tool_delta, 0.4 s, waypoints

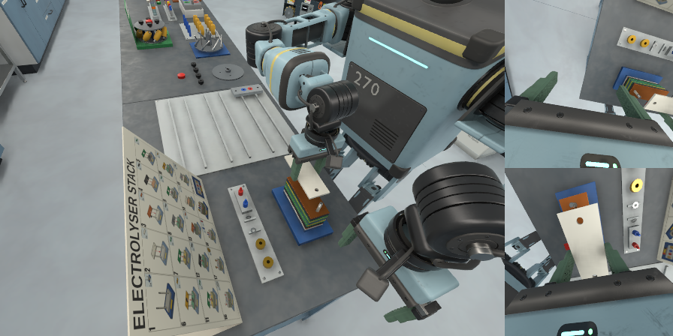R 162 454 375, 0 100 0, -94 0 -35, 55. L 211 393 112, 0 100 0, -36 0 93, 110. Base. Camera 619, 4 76 64, 100 -6 0

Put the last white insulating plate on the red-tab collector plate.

R521489513500501500497 L500500500 B500500500
